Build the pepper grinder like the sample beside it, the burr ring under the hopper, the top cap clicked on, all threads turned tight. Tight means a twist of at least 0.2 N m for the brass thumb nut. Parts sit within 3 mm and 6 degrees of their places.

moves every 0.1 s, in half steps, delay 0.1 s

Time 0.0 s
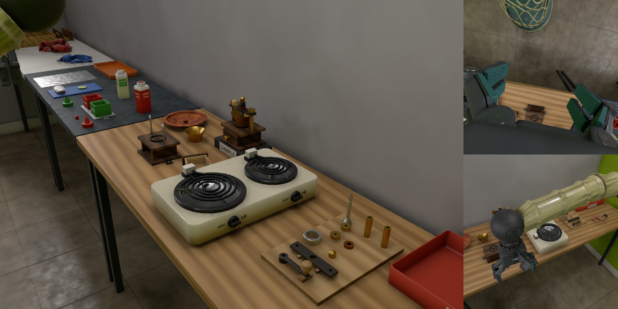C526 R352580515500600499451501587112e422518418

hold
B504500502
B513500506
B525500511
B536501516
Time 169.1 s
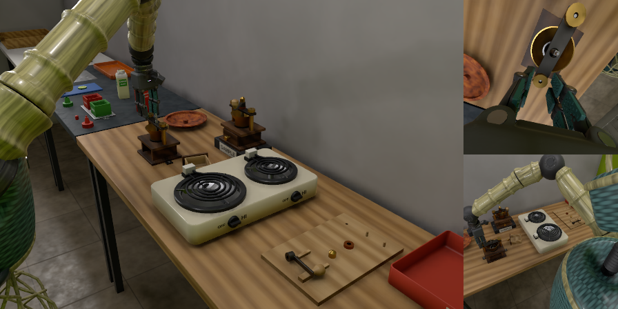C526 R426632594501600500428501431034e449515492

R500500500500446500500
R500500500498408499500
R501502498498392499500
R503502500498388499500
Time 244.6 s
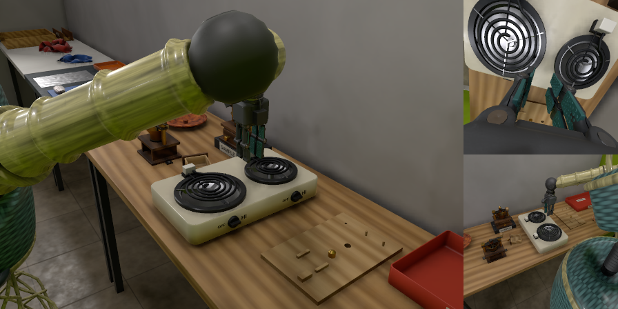C526 R518626488499600501582500557032e504537372

R579536410
R579540410
R579540410
R578542412497500497500
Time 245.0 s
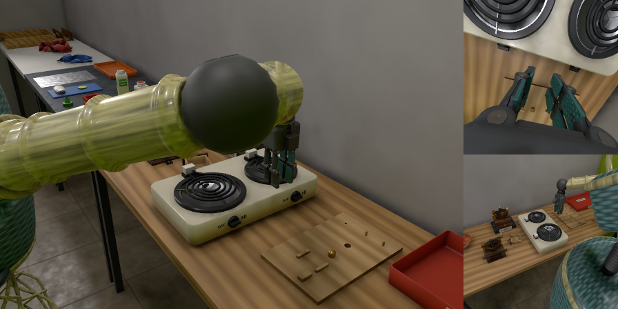C526 R535635468499600501582500557032e502546356

R577544413
R576548415
R574552416
R567552425
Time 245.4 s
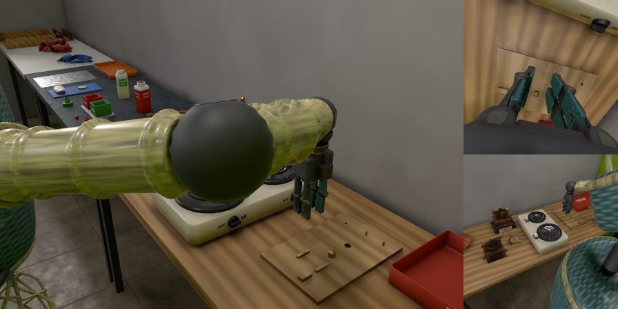C526 R554647447499600500582500557032e500555345

R554552438
R536544460
R522534477
R510518490
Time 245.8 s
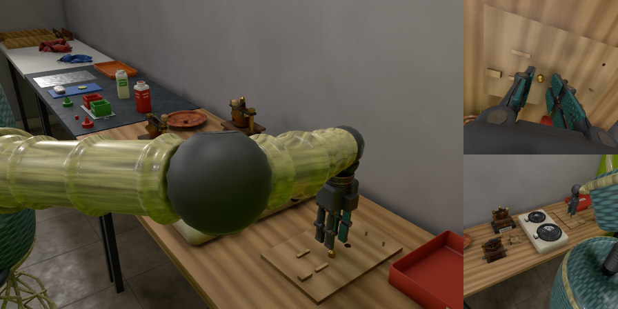C526 R561655439500600500582500557032e500560342

hold
hold
hold
hold
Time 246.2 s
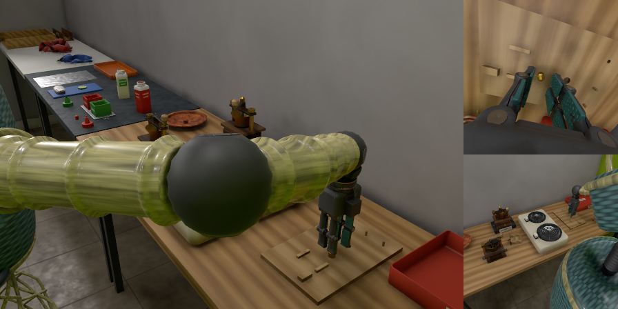C526 R561656439500600500582500557032e500560342

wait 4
R497498503
hold
hold
R497498500
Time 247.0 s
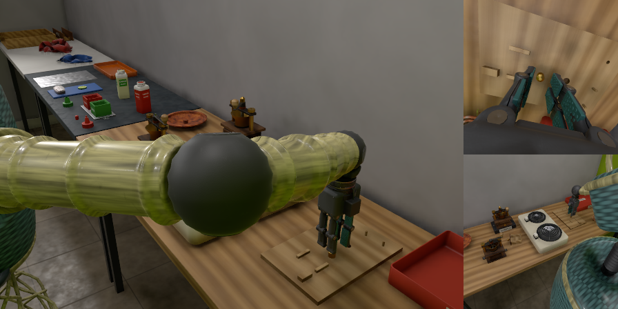C526 R561656439500600500582500557032e500560342

hold
R499502502
R499518502
R497534500
R497536500500502500500
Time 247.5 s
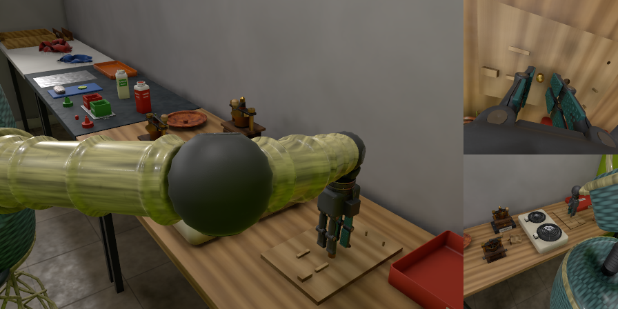C526 R561658439500600500582500557032e501561343

R499526502
R499512502
hold
hold
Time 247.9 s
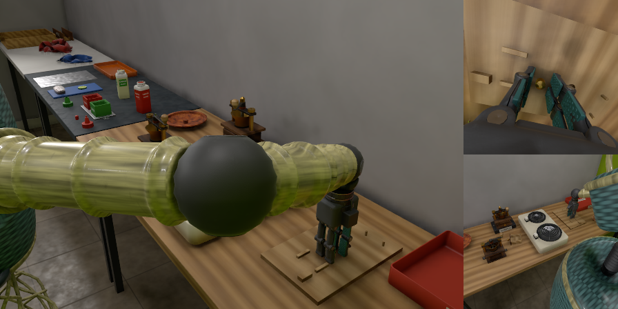C526 R561663439500600500583500556032e501562344

hold
hold
R497498500500500500468
hold
hold
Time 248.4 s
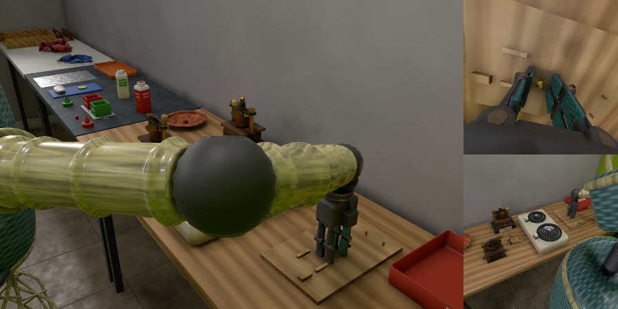C526 R561663439500600500583500556018e501562344

R500500500
hold
hold
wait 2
R499472502
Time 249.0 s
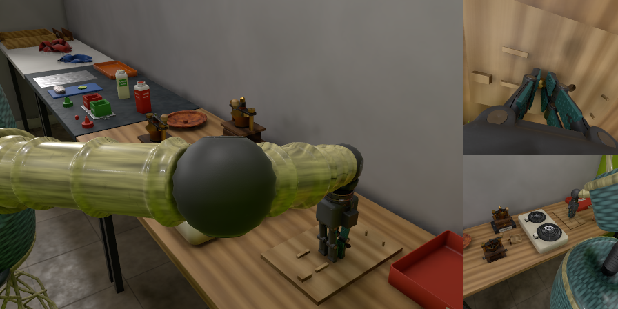C526 R561663439500600500583500556013e501562344

R495444506
R479424522e492482494
R462418543e496476505
R444422565e502468520
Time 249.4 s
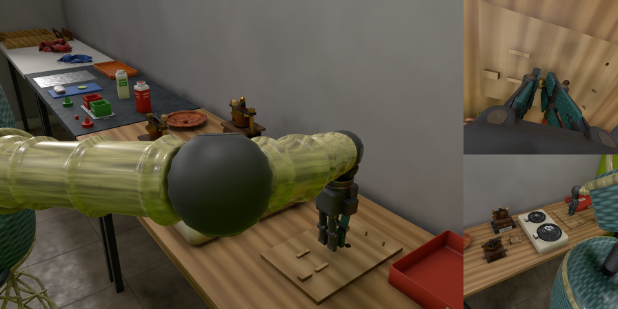C526 R558652442500600500583499556013e500558343

R431434580
R423446587
R421452590
R419458592
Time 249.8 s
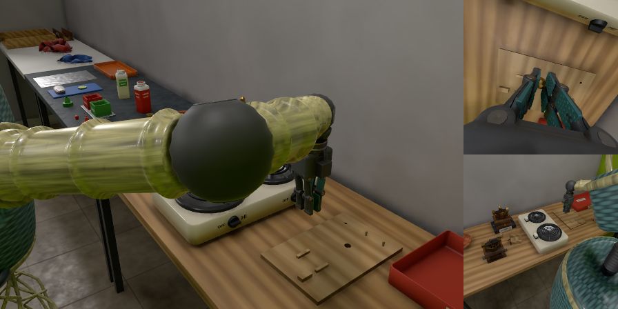C526 R541637461501600500583500556013e502549352

R420462594
R418464596
R418466593
R418468593
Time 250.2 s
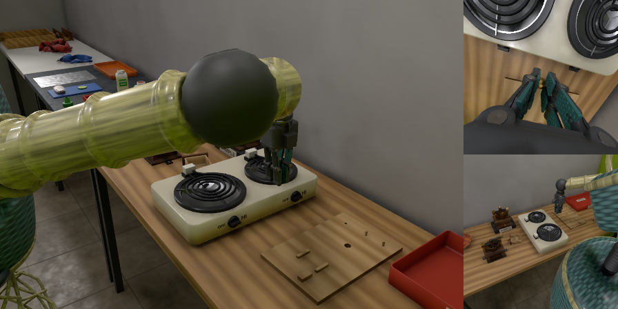C526 R524629481501600499583500556013e503539367

R418470593
R417472595
R417474595
R417476595
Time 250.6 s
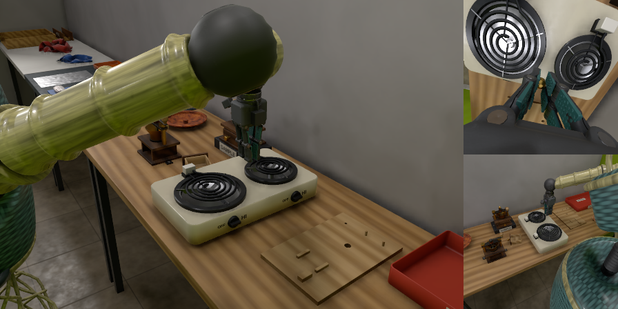C526 R508624498501600499583500556013e503529387

R417478595
R417478595
R417478595
R417480595502500501500
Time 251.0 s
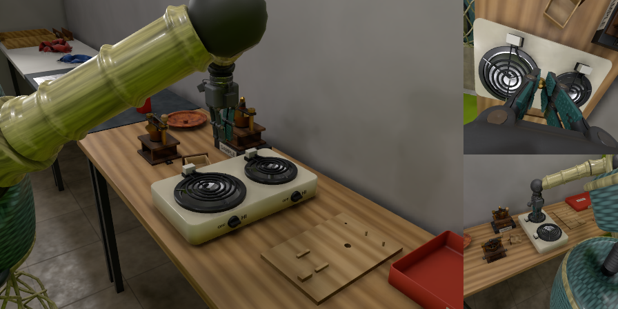C526 R491619518501600499583500556013e500522408

R417484595
R417486595
R415488596
R415488596
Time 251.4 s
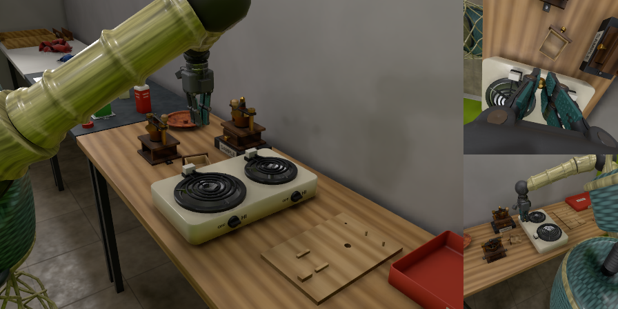C526 R473616539500600499583500556013e494518431

R417490595
R417494595
R417500595502498501500
R417504595
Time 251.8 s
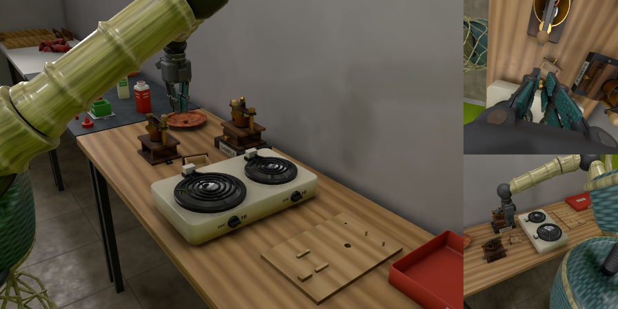C526 R455614559500600499583500556013e485517454

R419510592
R427520582
R440528570
R459534547
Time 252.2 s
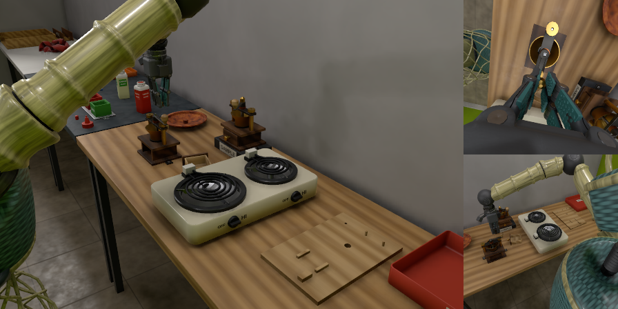C526 R438617578500600499582501557013e475522473

R478534526
R494520511
hold
R501500498
